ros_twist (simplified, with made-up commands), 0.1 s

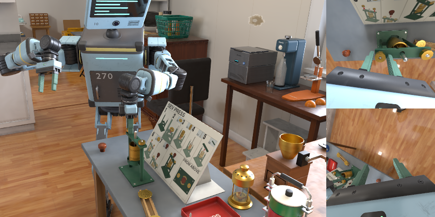R 497 -248 344, 50 -1 -87, -44 -86 -25, 70. L 602 123 199, 0 -1 -100, 98 18 -1, 38. Base. Camera 1843 210 765, -93 4 -35, 4 100 2

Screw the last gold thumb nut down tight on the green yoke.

right_twist: {linear: {x: 0.000, y: 0.000, z: 0.000}, angular: {x: 0.00, y: 0.00, z: 0.00}}
right_gripper: {position: 0.070}
left_twist: {linear: {x: -0.001, y: -0.001, z: 0.009}, angular: {x: 0.00, y: 0.00, z: -0.15}}
left_gripper: {position: 0.021}
cmd_vel: {linear: {x: 0.000, y: 0.000}, angular: {z: 0.00}}
